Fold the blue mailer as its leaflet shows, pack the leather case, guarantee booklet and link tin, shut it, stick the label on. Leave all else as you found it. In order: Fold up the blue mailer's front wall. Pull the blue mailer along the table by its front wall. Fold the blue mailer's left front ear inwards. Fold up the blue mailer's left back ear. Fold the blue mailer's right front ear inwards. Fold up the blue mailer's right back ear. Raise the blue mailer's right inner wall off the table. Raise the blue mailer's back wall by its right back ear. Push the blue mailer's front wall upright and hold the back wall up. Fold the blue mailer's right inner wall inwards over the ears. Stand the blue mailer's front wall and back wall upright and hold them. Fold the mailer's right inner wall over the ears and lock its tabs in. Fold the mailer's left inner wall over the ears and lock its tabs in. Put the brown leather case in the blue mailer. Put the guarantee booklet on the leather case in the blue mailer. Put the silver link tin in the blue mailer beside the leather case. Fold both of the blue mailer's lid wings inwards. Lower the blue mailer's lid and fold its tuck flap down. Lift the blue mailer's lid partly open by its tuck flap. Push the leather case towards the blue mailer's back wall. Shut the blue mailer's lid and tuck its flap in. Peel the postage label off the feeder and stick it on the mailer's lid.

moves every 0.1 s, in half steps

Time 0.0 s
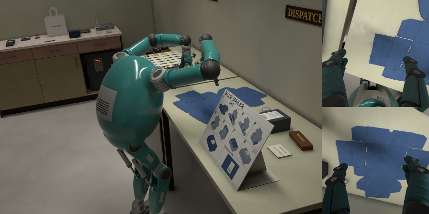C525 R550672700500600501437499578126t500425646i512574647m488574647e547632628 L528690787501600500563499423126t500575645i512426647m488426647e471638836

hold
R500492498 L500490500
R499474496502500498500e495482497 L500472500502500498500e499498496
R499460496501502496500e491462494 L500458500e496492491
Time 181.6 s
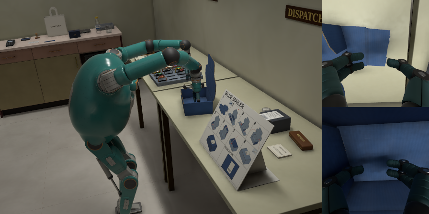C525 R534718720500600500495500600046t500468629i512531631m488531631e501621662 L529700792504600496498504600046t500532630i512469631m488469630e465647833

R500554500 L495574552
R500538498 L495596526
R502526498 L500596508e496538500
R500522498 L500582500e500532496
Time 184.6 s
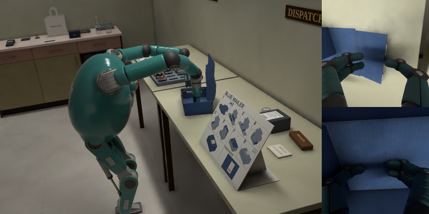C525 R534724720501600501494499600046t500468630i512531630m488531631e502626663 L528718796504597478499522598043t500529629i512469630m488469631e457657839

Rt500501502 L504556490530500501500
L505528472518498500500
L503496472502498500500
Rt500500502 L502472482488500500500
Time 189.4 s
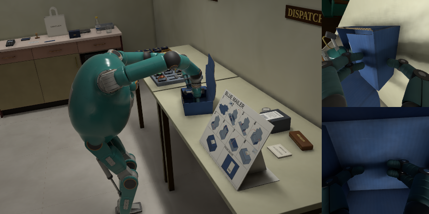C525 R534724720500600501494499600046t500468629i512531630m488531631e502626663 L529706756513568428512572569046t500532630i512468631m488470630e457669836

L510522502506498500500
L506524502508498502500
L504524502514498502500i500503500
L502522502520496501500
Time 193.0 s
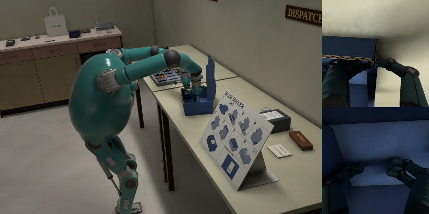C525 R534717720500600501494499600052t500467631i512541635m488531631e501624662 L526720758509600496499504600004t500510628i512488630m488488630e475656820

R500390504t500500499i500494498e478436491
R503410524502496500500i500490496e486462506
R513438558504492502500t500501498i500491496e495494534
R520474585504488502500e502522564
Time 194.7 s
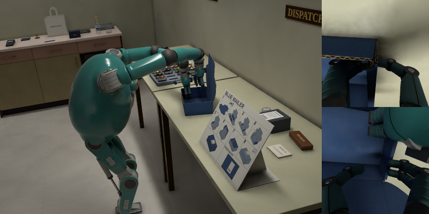C525 R541703752499600509478491597047t500468629i512532631m488531631e498630687 L525720758509600496499504600004t500509628i512488630m488488630e475656820

R500524500 L500510500t500483486i500511495
R500520500 L500512500
R500522498
R500524498m500500501
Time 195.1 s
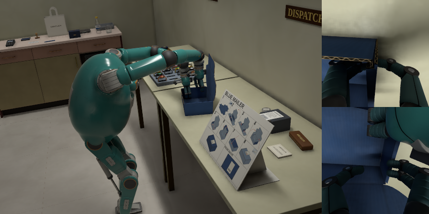C525 R541706753500599510478490597046t500468629i512530629m488531629e498632687 L525720758509599496499504600004t500509628i512488630m488488630e475656820

hold
Ri500501502
Rm500501503
Ri500502503
hold
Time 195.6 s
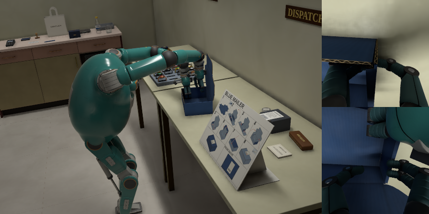C525 R541706753500599511478489597045t500468629i512530629m488530629e499632686 L525720758509600496499504600004t500509627i512488630m488488630e475656820

Rm500502504
R500522496i500502504
R500524496m500502504
R500526494i500503504 Lt500485487i500511495
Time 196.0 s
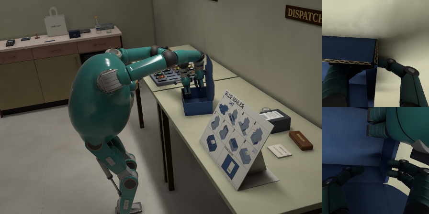C525 R541706753500599512478489597045t500468629i512530630m488530629e499632686 L525720758509600496499504600004t500509627i512488630m488488630e475656820

R502528494m500503504 Lt500492495i500506498m500507497
Ri500503504m500503504 Lt500501500i500501500m500501500
Lt500502500i500499500m500499500
R500526496i500503504 L500508500t500503501i500497500m500497500
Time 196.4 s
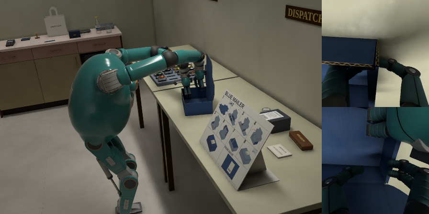C525 R541706752500599512477488597046t500468629i512531630m488531630e499632686 L525721758509600496499504600007t500511627i512487631m488487631e475656820

Rm500503505 Lt500503501i500496500m500496500
Lt500510501i500491500m500491500
Lt500512502i500492500m500492500
Ri500503503m500503504
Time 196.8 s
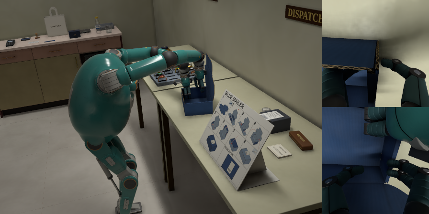C525 R541706752500599512478488597046t500468629i512531631m488531631e499632685 L525721758509600496499504600025t500521629i512479631m488479631e475657820

Lt500504501
R500528498492500502500
hold
Ri500504503
R500528496
hold
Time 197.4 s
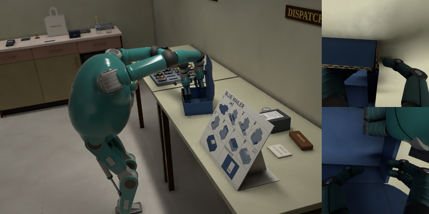C525 R541706752500599512477488597046t500468629i512531631m488531631e499632686 L525721758509600496499504600029t500524630i512477631m488477631e475657820

Ri500504502 L502500502
R500530498 L502498502
R500532498 L504496500
R500534496 L504496500
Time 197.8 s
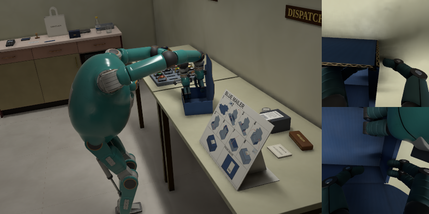C525 R541706752500599512477488597046t500468629i512531631m488531630e499632686 L525720758509600496499504600029t500524630i512477631m488477631e475656820

R500536496m500503504
hold
L504502502
hold
Ri500503503
hold
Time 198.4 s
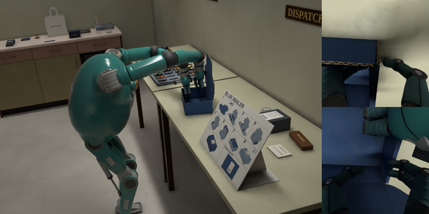C525 R541706752500599513477488597047t500468629i512531630m488532630e499632685 L525720758509600496499504600029t500524630i512477631m488477631e475656820

hold
Rm500503505 L508502502
hold
L506504502
hold
Ri500503503
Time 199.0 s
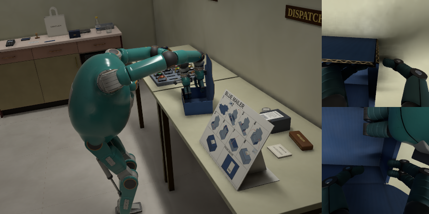C525 R541706752500599513477488597047t500468629i512531630m488532630e499632685 L526720758509600496499504600029t500524630i512477631m488477631e475656820

R500532496i500503504
R500516496e494502518
R500496496e492490516
R498476498i500502503
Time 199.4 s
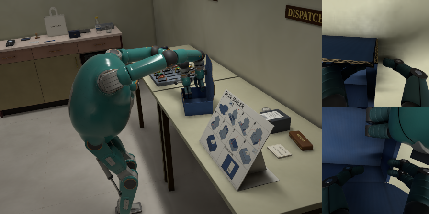C525 R541705752499599510477490597048t500468629i512534634m488533634e499630686 L526720758509600496499504600029t500524630i512477631m488477631e475656820

R498460500i500501501
R498466498i500498497m500498498
Ri500497497m500497497
Rm500497496
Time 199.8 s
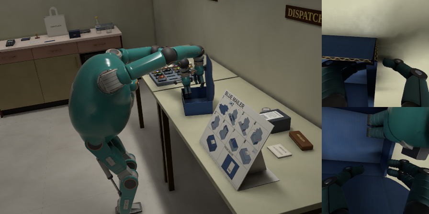C525 R541699751499600509477491597047t500468629i512532631m488532632e498627686 L526720758509600496499504600029t500524630i512477631m488477631e475656820

R502504500i500499499m500499498
hold
R498502498
R493492468498500500500
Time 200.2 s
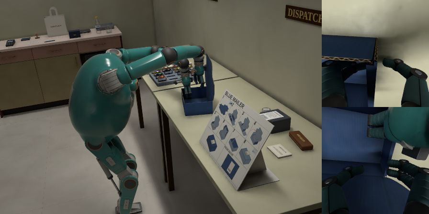C525 R541699751499600508477492597046t500468629i512531631m488531631e498627686 L526720759509600496499504600029t500524630i512477631m488477631e475656820

R488476428494502500500 L500500500e500492498
R480472403492500500500 L500466498
R473476401494496502500e496444408 L500424498
R466488403494490502500e492454410 L498404502
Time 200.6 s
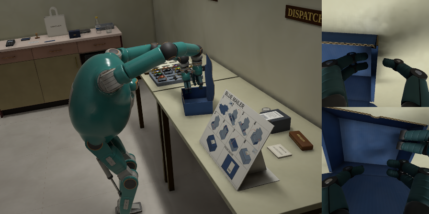C525 R537693733500600504477496597046t500468629i512531631m488531631e498616669 L526712758509600496499504600029t500524630i512477631m488477631e475651820

R462490405496482500500e488460410 L500400508500504502500
R458492405496480500500e482468404 L505408530502514504500
R456496403496480502500e478472409 L509422554504524504500
R454498405498480502500 L510430570504530506500
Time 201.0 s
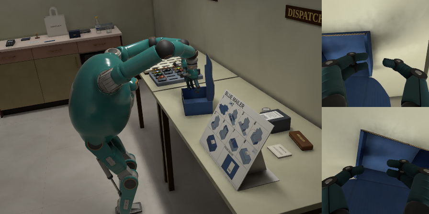C525 R528691709500600501462499592046t500468629i512531631m488531631e494608648 L527690767506600497511502599029t500524630i512477631m488477631e473641823

R454494407498478502500 L510434576504532506500
R452494407496478502500 L510434576504532504500
R450496407496480502500e458492413 L506436578504530502500
R448496409498480502500e450494411 L502438580502524500500
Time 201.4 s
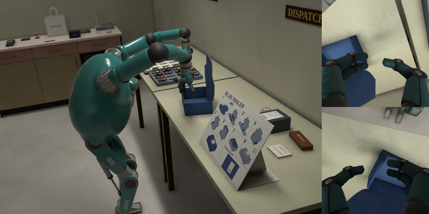C525 R518689688500600500448500585046t500468629i512531631m488531631e486605627 L529675784503600498533501594029t500524630i512477631m488477631e469635827

R446494411500480502500e444502411 L496440584500520498500
R444496413500482502500e440510412 L492444584500516496500
R444498411498482500500e434518412 L488446586498512492500
R444494411498480500500e426524414 L486444586496508490500
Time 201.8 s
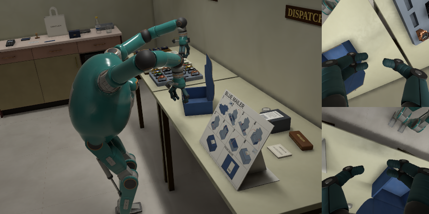C525 R506688669501600500436500577046t500468629i512531631m488531631e472607607 L527662802507600496543500590029t500524630i512477631m488477631e460629834

R442496410498480502500e420532418 L482450588496506490500
R442496410500480502500 L482450588494504490500
R444496413500482502500 L482446588494504488500
R448496419498484502500 L482448586496504490500
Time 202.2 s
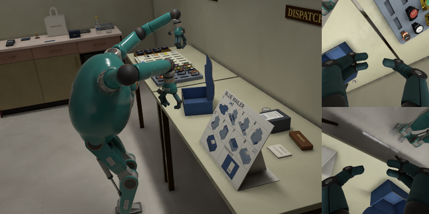C525 R496687652500600501426500568046t500468629i512531631m488531631e453617589 L523652819514599492546501589029t500524630i512477631m488477631e449626841

R456496429498484502500 L482448588496504490500e460480517
R467498447500488502500 L484448588494506488500
R479500467500492500500 L484448588494506488500
R490500484 L484452580496504490500
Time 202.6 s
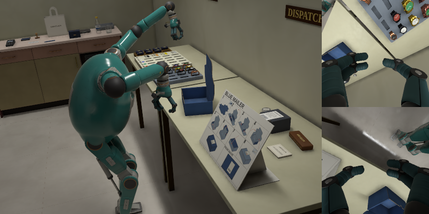C525 R488686639500600501420500560046t500468629i512531631m488531631e439627582 L519639840523596486550500586029t500524630i512477631m488477631e443623844

L486458570496502492500
L491470552498502494500
L493482532500502496500
L498492516
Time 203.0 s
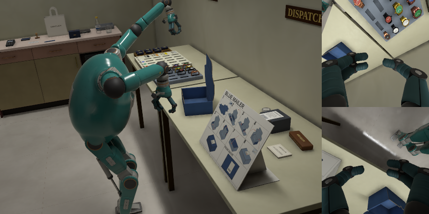C525 R488686639500600500420500560046t500468629i512531631m488531631e438627582 L517634850526595484552500586029t500524630i512477631m488477631e442620844

hold
L500500500500500500500
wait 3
L500500498
R496498502
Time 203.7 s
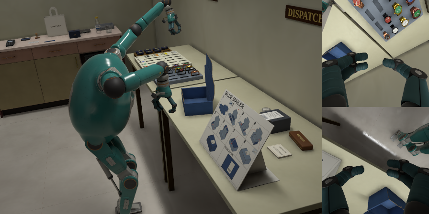C525 R488686639500600500420500560046t500468629i512531631m488531631e438627582 L517633850526595484552500586029t500524630i512477631m488477631e442620844

hold
L498500500
hold
hold
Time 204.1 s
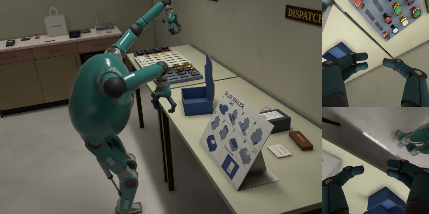C525 R488686639500600500420500560046t500468629i512531631m488531631e438627582 L517633850526595484552500586029t500524630i512477631m488477631e442620844

Lt500501500
Lt500506506i500494506m500494506
Lt500520515i500478515m500478515
Lt500537516i500461516m500461516
Lt500538510i500458509m500458509
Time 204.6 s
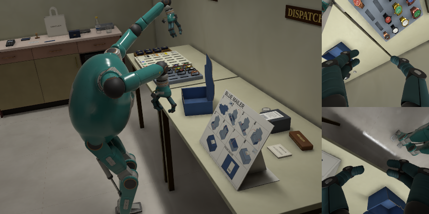C525 R488686639500600500420500560046t500468629i512531631m488531631e438627582 L517633850526595484552500586088t500552646i512447648m488447648e442620844

Lt500527502i500472501m500472501
Lt500516498i500487498m500487498
Lt500508498
hold
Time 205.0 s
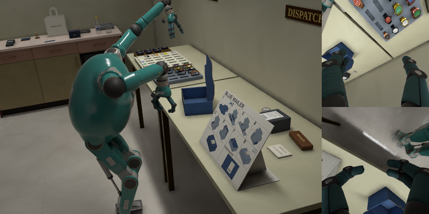C525 R488686639500600500420500560046t500468629i512531631m488531631e438627582 L517633850526595484552500586126t500574646i512427647m488427647e442620844

B500499499
Li500499500m500499500 B502498496
B506495490
B511490483
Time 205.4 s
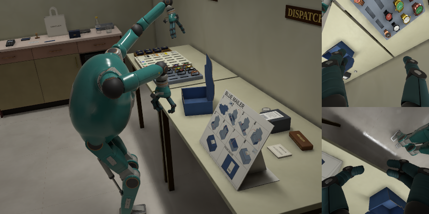C525 R487686636500600500421500562046t500468629i512531631m488531631e437627580 L521633846526595484553500585126t500575645i512426646m488426646e445620842

B515485475
B519481469
L502498496 B523478463
B526475457
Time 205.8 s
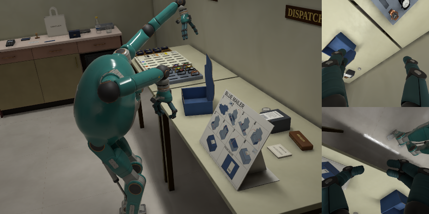C525 R489686620500600500428500569046t500468629i512531631m488531631e434627571 L543633826524595481561500579126t500575645i512426647m488426646e465620831

R502500500 B528471451
B531468446
B534466443
B536463439
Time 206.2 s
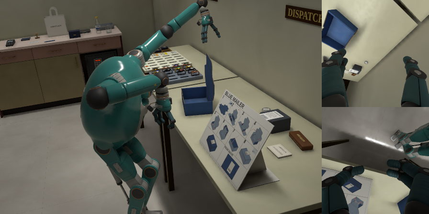C525 R488686598500600500439500579046t500468629i512531631m488531631e425627556 L571633794521595478572500569126t500575645i512426647m488426646e497620807

B537462437
B538460434
B539459433
B539459433
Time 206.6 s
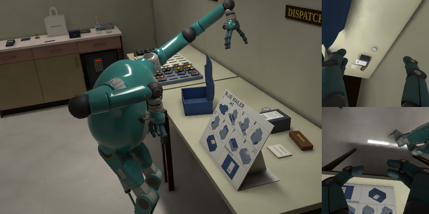C525 R480686564500600500458500591046t500468629i512531631m488531631e411627538 L605633736516595474586500551126t500575645i512426647m488426646e532620771

B539460433
B538461434
B537461436
B536463439
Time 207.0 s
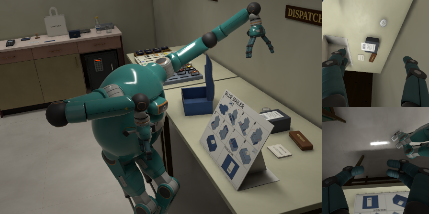C525 R467686536500600500476500597046t500468629i512531631m488531631e394627524 L623633680510595471594500534126t500575645i512426647m488426646e559620728

B534465441
B532468445
B529471451
B526474457
